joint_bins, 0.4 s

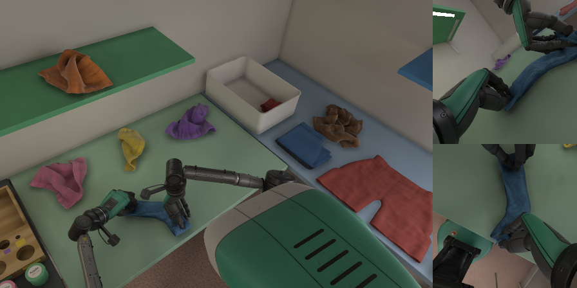R joints 64 27 -60 91 64 -104 57, 446 -65 38, -69 4 -73, 73 -4 -69, 0, tips 15 37 126, 22 52 126, 4 51 126, -13 47 122, -28 49 109. L joints 46 13 -24 64 -94 62 109, 613 16 20, 15 -49 -86, -27 82 -51, 0, tips 15 -40 124, 21 -53 125, 4 -53 125, -13 -49 122, -28 -50 109. Torso joints 214. Base. Camera 9 265 1015, 48 -50 -72, -65 -75 9

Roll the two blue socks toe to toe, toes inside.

121 143 121 167 93 146 146 0 128 128 128 128 128 128 128 128 128 128 128 128 128 128 128 128 128 128 128 128 128 128 0 128 128 128 128 128 128 128 128 128 128 128 128 128 128 128 128 128 128 128
